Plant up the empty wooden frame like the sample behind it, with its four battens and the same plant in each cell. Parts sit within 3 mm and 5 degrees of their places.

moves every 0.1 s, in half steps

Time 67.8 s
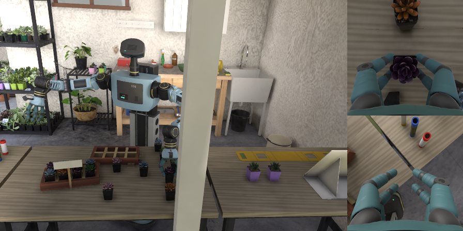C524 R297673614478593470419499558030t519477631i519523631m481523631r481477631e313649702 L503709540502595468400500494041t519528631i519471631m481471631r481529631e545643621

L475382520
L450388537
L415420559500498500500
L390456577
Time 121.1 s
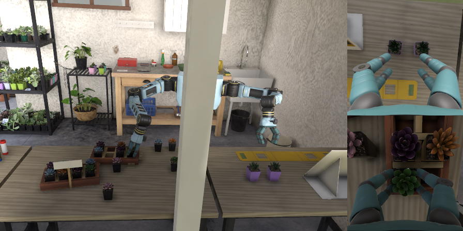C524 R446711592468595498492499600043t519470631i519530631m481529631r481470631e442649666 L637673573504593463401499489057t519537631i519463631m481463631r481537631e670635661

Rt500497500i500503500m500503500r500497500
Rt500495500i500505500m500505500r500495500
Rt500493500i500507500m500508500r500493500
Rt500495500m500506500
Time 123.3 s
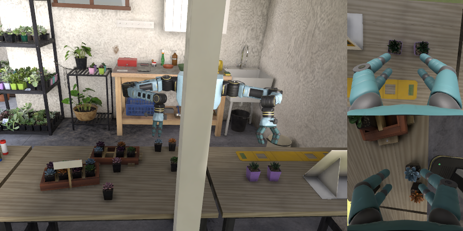C524 R483694624496597477505524597060t519462631i519538631m481538631r481462631e428645688 L637673573504593463401499489057t519537631i519463631m481463631r481537631e669635661

R516528515
R505516506
hold
hold
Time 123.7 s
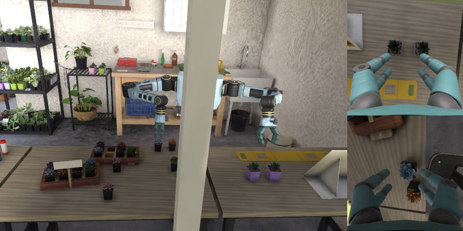C524 R485698626498597477505523597060t519462631i519538631m481538631r481462631e428645689 L637673573504593463401499489057t519537631i519463631m481463631r481537631e669635661

hold
R498516501
R500534500t500501500i500499500m500499500r500501500
R500554500t500505500i500493500m500493500r500507500
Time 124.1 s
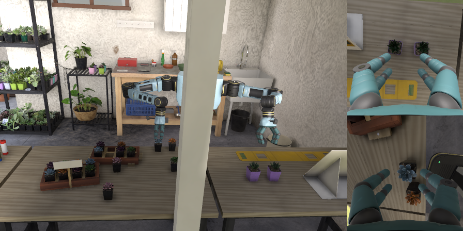C524 R485700626498597477505523597060t519462631i519538631m481538631r481462631e428646689 L637673573504593463401499489057t519537631i519463631m481463631r481537631e669635661

R500564500t500503500i500497500m500497500r500503500
R498562501t500504500i500495500m500494500r500506500
R500552503t500500501i500501500m500501500r500499500
R500530503t500500501m500501500
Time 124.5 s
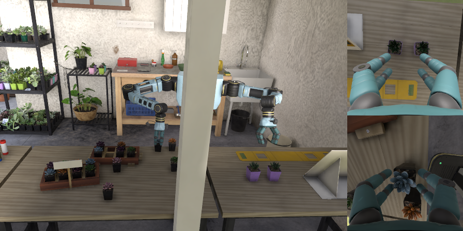C524 R485712626498597477505523597052t519465631i519534631m481534631r481467631e429650689 L637673573504593463401499489057t519537631i519463631m481463631r481537631e669635661

Rt500499500
hold
Rt500505499i500495500m500495500r500505500
Rt500505500
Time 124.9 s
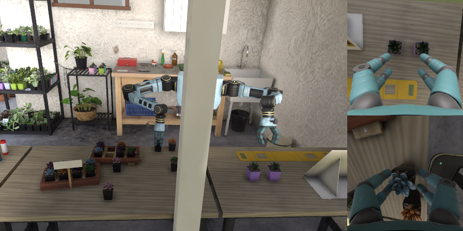C524 R485713626498597477505523597053t519466631i519534631m481534631r481466631e429650689 L637673573504593463401499489057t519537631i519463631m481463631r481537631e669635661

Rt500505500i500495500
Rt500505500i500495500m500495500r500505500
Rt500501500i500499500m500499500r500501500
Rt500504499i500493499m500494499r500506499
Rt500507498i500487497m500488497r500512497
Rt500510498i500483496m500484496r500516496
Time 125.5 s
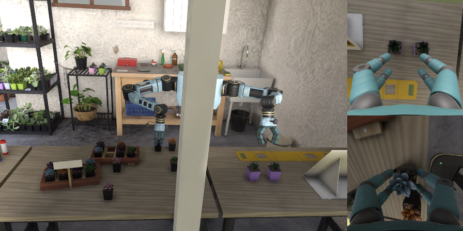C524 R485713626498597477505523597044t519470631i519531631m481530631r481470631e429650689 L637673573504593463401499489057t519537631i519463631m481463631r481537631e669635661

hold
Rr500514497
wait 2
R500482503
R498462501
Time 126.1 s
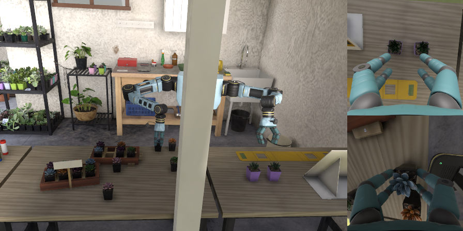C524 R485713626498597477505523597043t519471631i519530631m481529631r481471631e429650689 L637673573504593463401499489057t519537631i519463631m481463631r481537631e669635661

R488432495
R471414488
R435424473500496500500
R400446459500490500500
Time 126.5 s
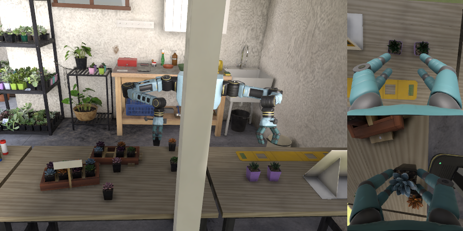C524 R481700624499597477505523597043t519471631i519530631m481529631r481471631e427646691 L637673573504593463401499489057t519537631i519463631m481463631r481537631e669635661

R372472448500484500500
R363484443500482500500
R370492445498484501500
R383494452498486501500
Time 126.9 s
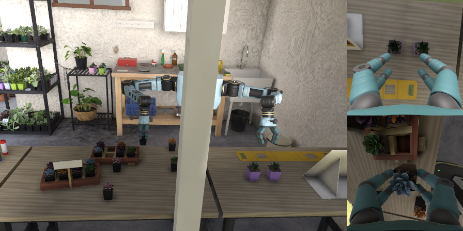C524 R462696615501597478497522597043t519471631i519530631m481529631r481471631e426643696 L637673573504593463401499489057t519537631i519463631m481463631r481537631e669635661

R412496464
R438498477500494503500
R466498487
hold
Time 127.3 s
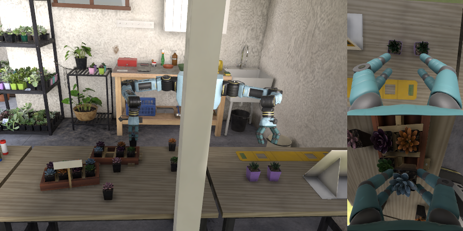C524 R446696609502598478491522597043t519471631i519530631m481529631r481471631e426643695 L637673573504593463401499489057t519537631i519463631m481463631r481537631e669635661

hold
hold
hold
R498516501
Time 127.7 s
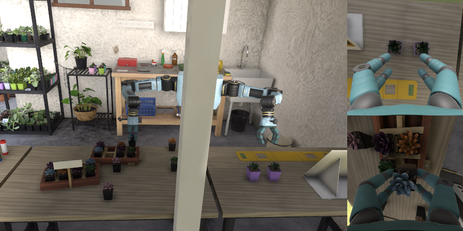C524 R446696609501597478491522597043t519471631i519530631m481529631r481471631e426643695 L637673573504593463401499489057t519537631i519463631m481463631r481537631e669635661

R496534501497502500500
R496552501
R497558503
R500550503
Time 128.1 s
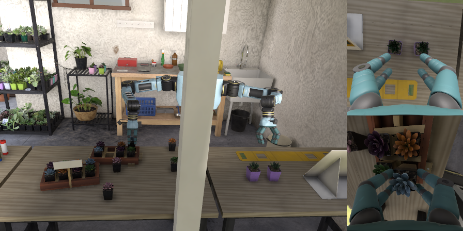C524 R445702608501597477492523597043t519471631i519530631m481529631r481471631e426645696 L637673573504593463401499489057t519537631i519463631m481463631r481537631e669635661

R501540502e502504493
R501528502
R500522503
R500512503
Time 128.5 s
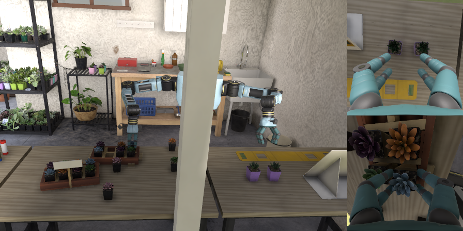C524 R445709608501597477492523597043t519471631i519530631m481529631r481471631e426645695 L637673573504593463401499489057t519537631i519463631m481463631r481537631e669635661

R500506503
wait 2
Rt500507499i500488498m500489498r500510498
Rt500502500i500496500m500496500r500504500
Rt500499500i500501500m500501500r500499500
Rt500497500i500502500m500502500r500498500
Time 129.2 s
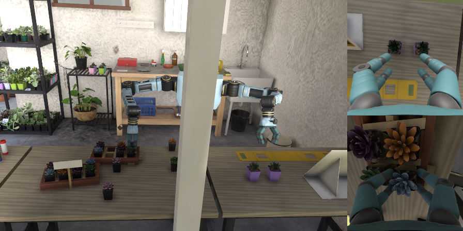C524 R445710608501597477492523597045t519470631i519531631m481530631r481470631e426645695 L637673573504593463401499489057t519537631i519463631m481463631r481537631e669635661

Rt500498500
Rr500499500
hold
Rm500501500r500499500
hold
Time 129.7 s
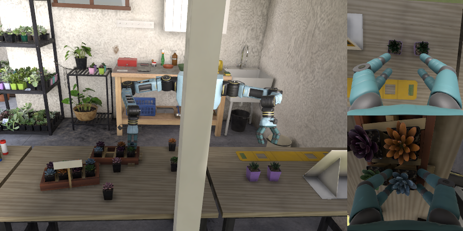C524 R445710608501597477492524597048t519468631i519533631m481532631r481468631e426645695 L637673573504593463401499489057t519537631i519463631m481463631r481537631e669635661

Rt500499500r500499500
Rm500501500r500499500
hold
R500496503
R500482503
R501462502
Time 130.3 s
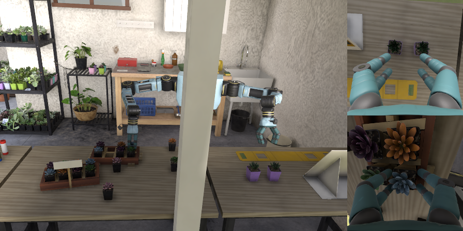C524 R445709608501597477492524597049t519467631i519533631m481532631r481468631e426645695 L637673573504593463401499489057t519537631i519463631m481463631r481537631e669635661

R508430504
R521408509t500499500i500501500m500502500r500498500
R557414520504502505500
R597436533509504511500t500498500i500502500m500503500r500497500
